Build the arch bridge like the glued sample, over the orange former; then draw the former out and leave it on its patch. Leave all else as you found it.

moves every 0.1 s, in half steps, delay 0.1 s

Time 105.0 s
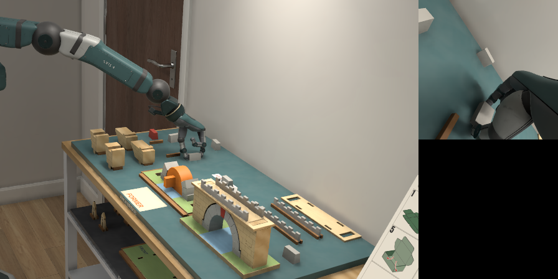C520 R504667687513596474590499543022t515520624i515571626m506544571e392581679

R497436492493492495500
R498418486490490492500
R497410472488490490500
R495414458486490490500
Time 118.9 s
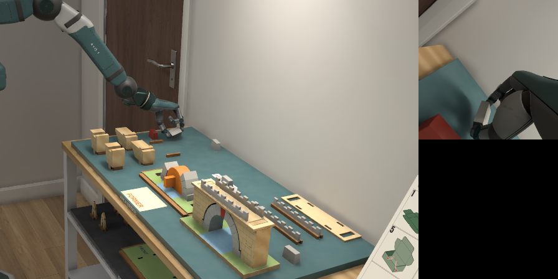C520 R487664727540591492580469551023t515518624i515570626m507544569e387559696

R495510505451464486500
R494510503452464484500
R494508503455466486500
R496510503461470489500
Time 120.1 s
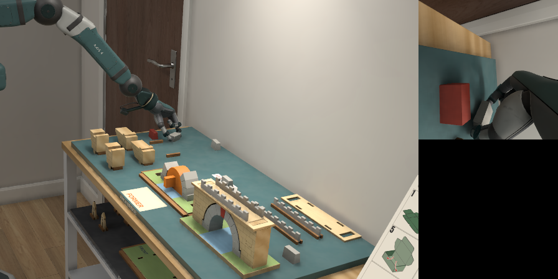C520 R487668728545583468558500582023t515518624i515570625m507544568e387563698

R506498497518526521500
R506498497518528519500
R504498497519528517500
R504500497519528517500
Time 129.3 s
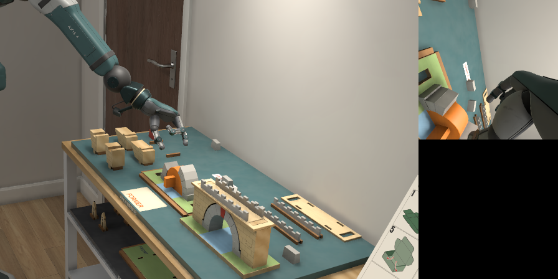C520 R488639636536574444586497552038t515510624i515583625m507543574e381538659

R447472581516500509500
R447472581516500509500
R448472583516500509500
R448474583516500509500
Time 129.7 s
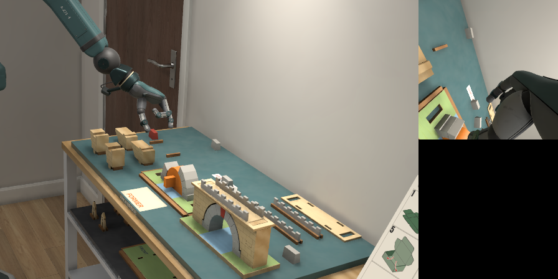C520 R476633654531583453586497551038t515510624i515583625m507543574e374526666

R448474583514500512500
R448472583514498512500
R446472583512498512500
R448474583512498512500
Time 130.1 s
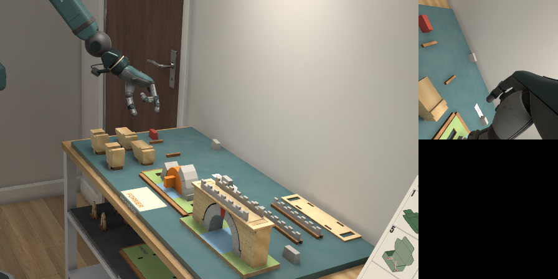C520 R464627672525589462586497552038t515510624i515583625m507543574e366516673

R451474580512498510500
R462480562510498508500
R481492530
R496498509
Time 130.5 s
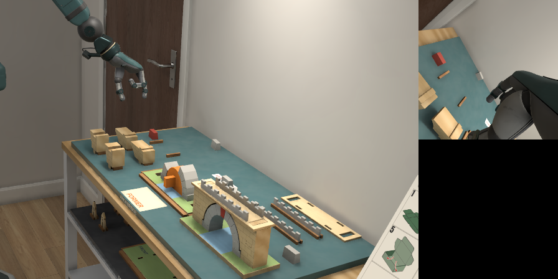C520 R454622688519593470585499553038t515510624i515583625m507543574e358510678

R500500502
hold
B500500495
B500500483
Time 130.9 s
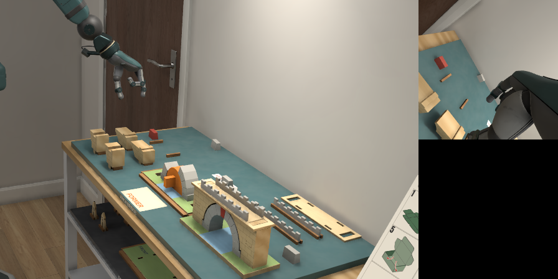C520 R453622689519594471585500553038t515510624i515583625m507543574e358510678

B500500470
B500500468
R500500498 B500500479
R500500502 B501500493
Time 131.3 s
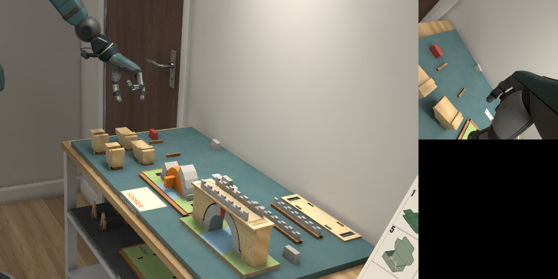C520 R453622678516594469589500547038t515510624i515583625m507543574e357510674

B505500500
B510500502
B515500501
B519500500
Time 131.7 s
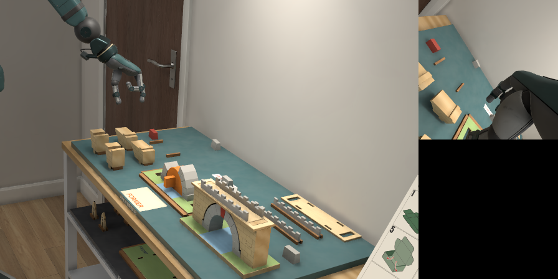C520 R454622675516594469589500545038t515510624i515583625m507543574e358510672

B524500500
B528500500
B533500500
R500500498 B537500500
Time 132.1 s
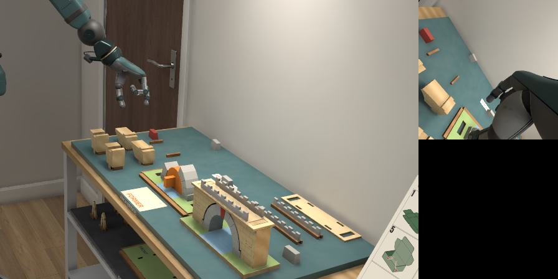C520 R458622665516594469589500545038t515510624i515583625m507543574e363510663

B541500500
B545500499
B549500499
B553500500
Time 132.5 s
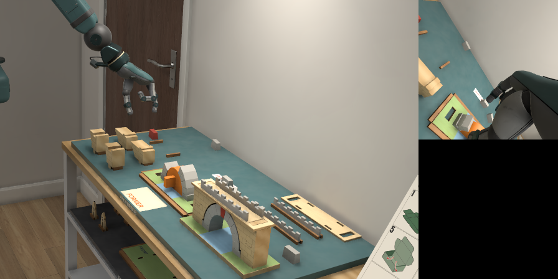C520 R466622649516594469589500545038t515510624i515583625m507543574e370510646

B556500500
B559500499
B562500499
B565500499
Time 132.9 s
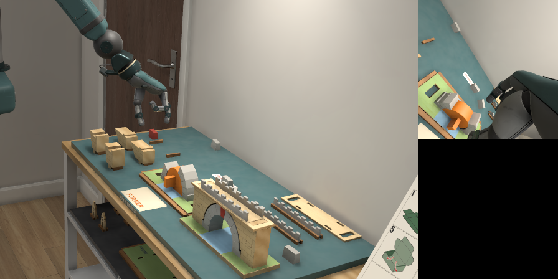C520 R477622627516594469589500545038t515510624i515583625m507543574e381510625

B566500500
B568500499
B570500499
B572500499
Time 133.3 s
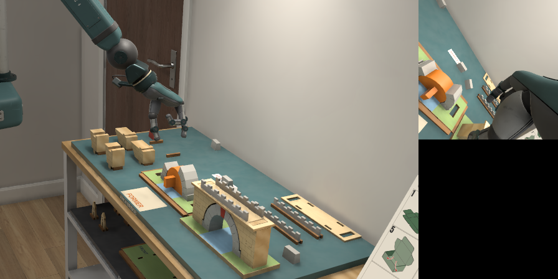C520 R489622601516594469589500545038t515510624i515583625m507543574e394510598

B574500500
B574500500
B574500499
B574500499
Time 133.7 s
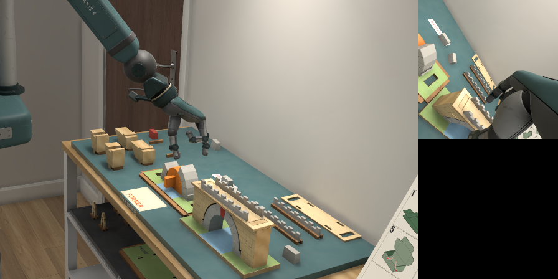C520 R504622572516594469589500545038t515510624i515583625m507543574e408510569

B575500499
B575500499
B574500499
B572500499
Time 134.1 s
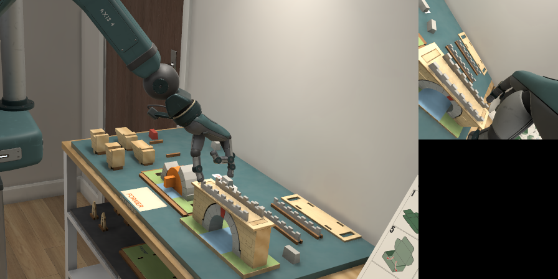C520 R518622542516594469589500545038t515510624i515583625m507543574e422510540

B571500500
B569500500
B567500499
B565500499
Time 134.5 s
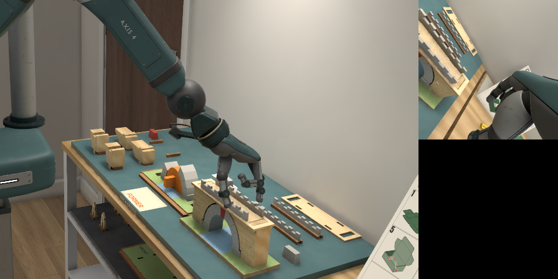C520 R531622513516594469590500545038t515510624i515583625m507543574e435510511

B563500499
B560500500
B557500500
B554500500
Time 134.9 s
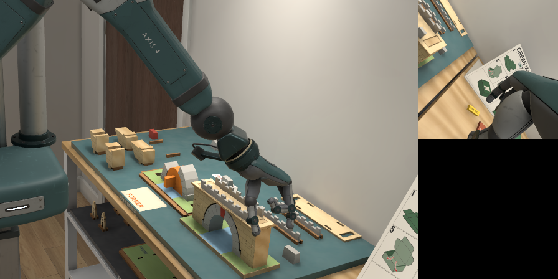C520 R543622488516594469590500544038t515510624i515583625m507543574e447510486

B550500499
B546500499
B543500499
B539500500
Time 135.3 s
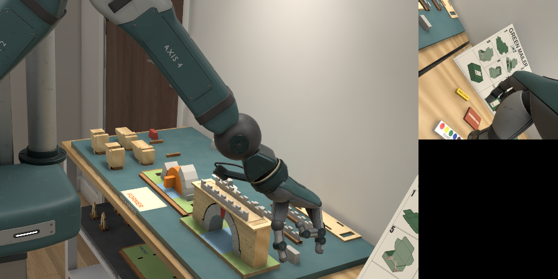C520 R553622467516594469590500544038t515510624i515583625m507543574e457510466

B534500500
B530500500
B526500500
B521500500
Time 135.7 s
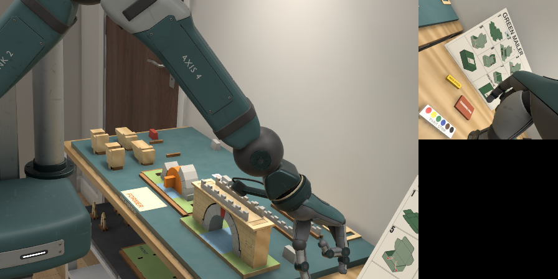C520 R559622453516594469590500544038t515510624i515583625m507543574e464510452

B516500500
B511500500
B507500500
B503500501
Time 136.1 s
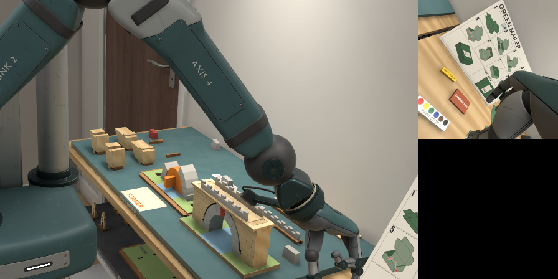C520 R563622447516594469590500544038t515510624i515583625m507543574e467510445

B500500506
B499500516
B500500527
R500500502 B500500537
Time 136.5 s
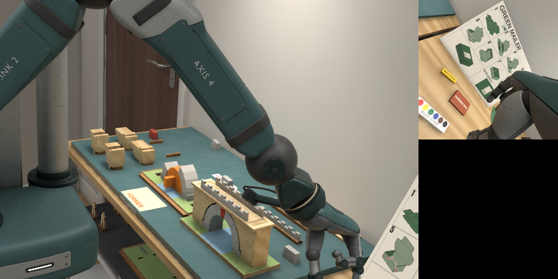C520 R563622449516594469589500546038t515510624i515583625m507543574e467510446

B500500545
B500500553
B500500561
B500500567
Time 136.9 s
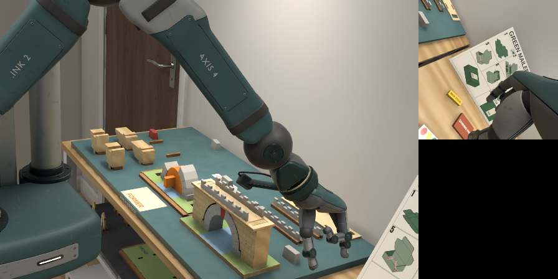C520 R563622466520594471583500555038t515510624i515583625m507543574e468510454

R498500502 B500500572
B500500575
B500500578
B500500580
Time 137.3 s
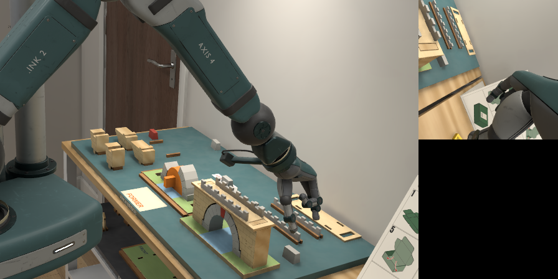C520 R556622503526594477568500574038t515510624i515583625m507543574e468510467

B500500580
B500500579
B500500576
B500500573
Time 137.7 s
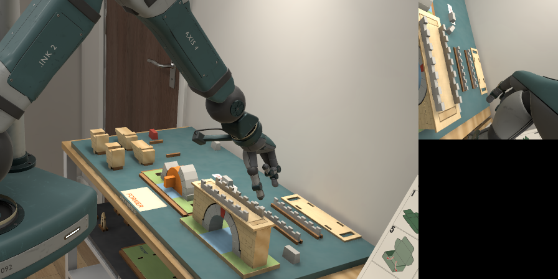C520 R541622537531594484548500588038t515510624i515583625m507543574e464510480

B500500568
B500500561
B500500554
B500500546
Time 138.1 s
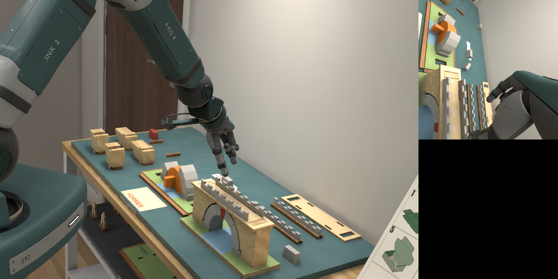C520 R522622562533594490529500596038t515510624i515583625m507543574e458510491

R502498498 B500500537
B500500528
B500500518
B500500509
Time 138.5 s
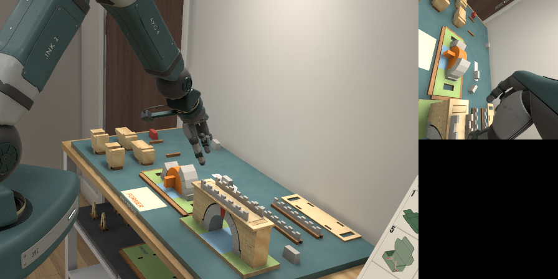C520 R509622575534594494517500599038t515510624i515583625m507543574e453510496

R502500500
hold
hold
hold
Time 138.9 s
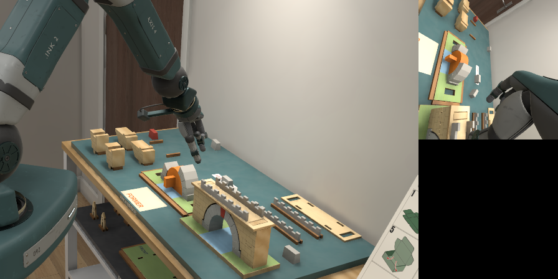C520 R507622576534594495516500599038t515510624i515583625m507543574e453510497

R513518526
R526538554500498500500
R533550573
R536552579500498500500
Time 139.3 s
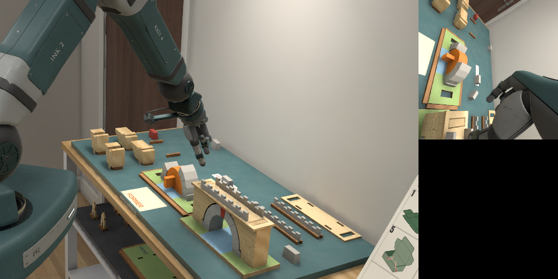C520 R511627584534594495515500599038t515510624i515583625m507543574e456515502

R536552579500496498500
R537554581
R537556581
R537556581502498500500
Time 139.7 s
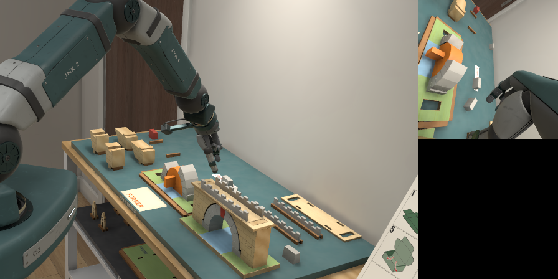C520 R519639601534594495513501599038t515510624i515583625m507543574e463532515

R534556577502498498500
R531558570
R525558550
R519550529
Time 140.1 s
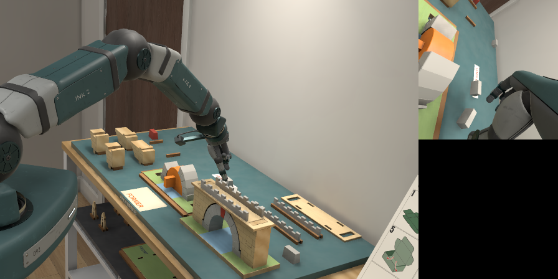C520 R526652617534594495512501599038t515510624i515583625m507543574e467555524

R512530512
hold
hold
hold
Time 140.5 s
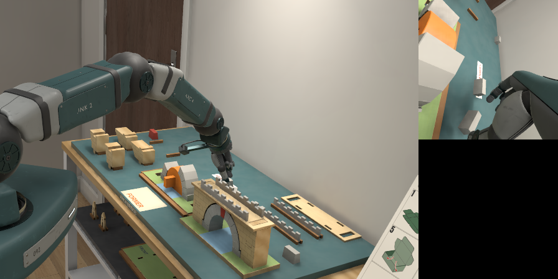C520 R529657619535594496512500599038t515510624i515583625m507543574e469566526

hold
hold
R498498502
hold
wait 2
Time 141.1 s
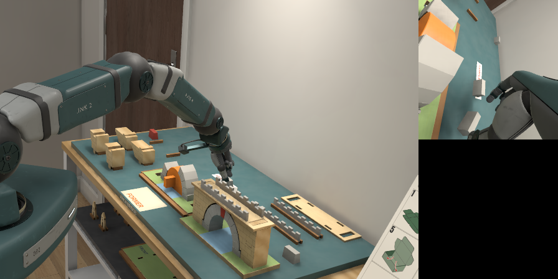C520 R528657620535594496512500599038t515510624i515583625m507543574e469566526

R508520499
R514540498500502500500
R516544497
R514534498
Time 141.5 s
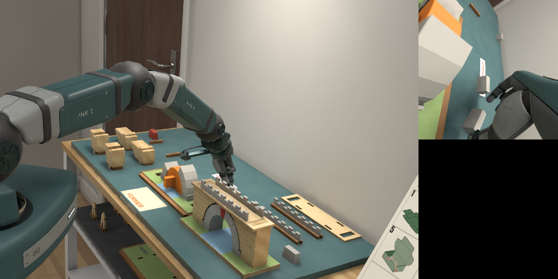C520 R530662619535594495513500599038t515510624i515583625m507543574e469571526

R508524499
R506516499502502500500t500505500i500495500
R504508497
R502502498500500500500i500495500
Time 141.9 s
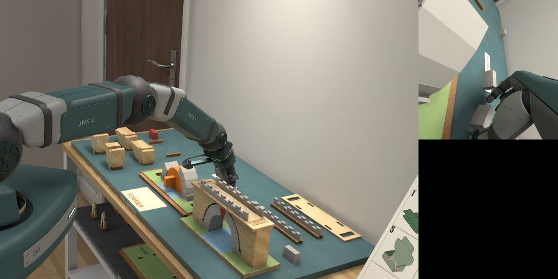C520 R532667619535594496514500599035t515512624i515581625m507543574e470578526

Rt501504500i500495500
R500500500t500503500i500495500
Rt500504500i500495500
Rt500504500i500495500
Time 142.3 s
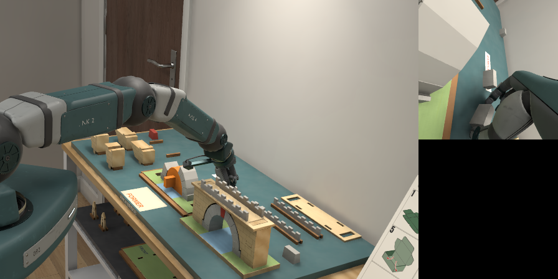C520 R532667619535594495514500599028t515516624i515575625m507543574e470578526

Rt500504500i500495500
Rt500504500i500495500
Rt500501500i500499500
Rt500504499i500497499m500500499
Rm500500497
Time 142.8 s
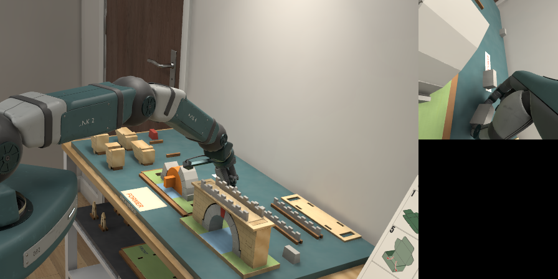C520 R532667619535594495514500599023t515519625i515572626m507543574e470578526

R500496500t500505499i500495499
R498480500502504502500m500500497
R496458501507508505500m500500497
R492430499514520512500
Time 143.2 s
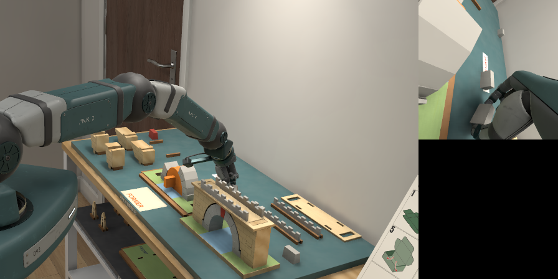C520 R532666619534594496515499599022t515520624i515571625m507543571e470576526

R486410499522528518500
R469404499526530522500
R450414503529530523500
R428440507527526526500
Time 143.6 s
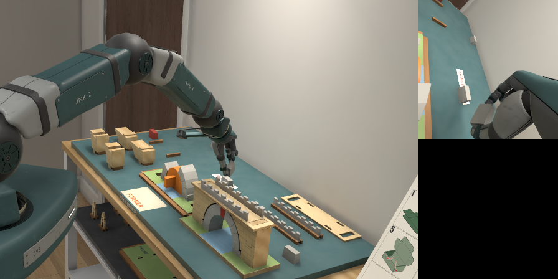C520 R526646620521597507536485592022t515520624i515571625m507543568e468557524

R412466510527522526500
R402484509527520528500
R398494510527518528500
R398500510526516530500
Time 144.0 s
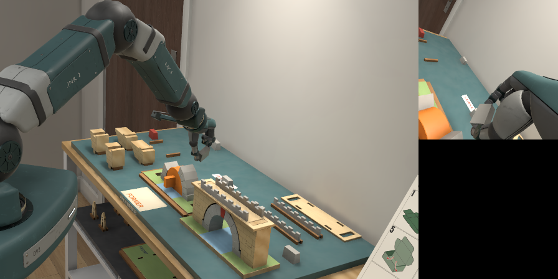C520 R507639622504597526554476580022t515520624i515571625m507543568e461542522

R399502512526516530500
R397504512526514532500
R397506512524512534500
R398512510522512535500
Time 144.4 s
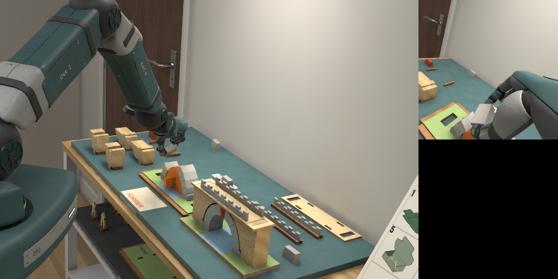C520 R484639626486588545569476569022t515520624i515571625m507543568e453537524

R402524511522510535500
R414548509523512537500
R430572506523514539500
R452592503523516539500
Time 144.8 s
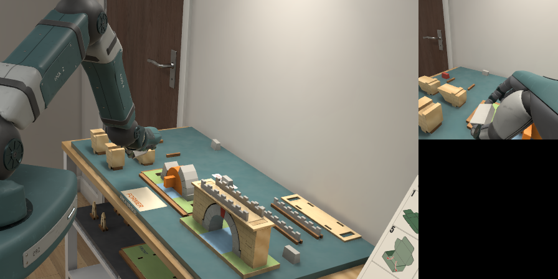C520 R464646628469573561580485558022t515520624i515571625m507543568e446541528

R472596501520516535500
R486580499515514528500
R494556499512510520500
R498536498506506511500
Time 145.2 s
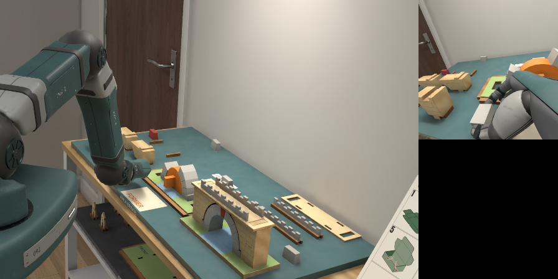C520 R458664629461556573588498548022t515520624i515571625m507543568e444559535

R498524498500502502500
R498508502486494492500
R499500504473488485500
R501494504468486481500
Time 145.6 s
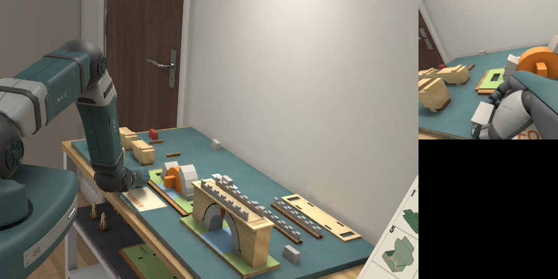C520 R458668629461560570587500549022t515520624i515571625m507543568e444563536

R501494504468482479500
R499494506470480479500
R499494506472478479500
R499496506474476478500
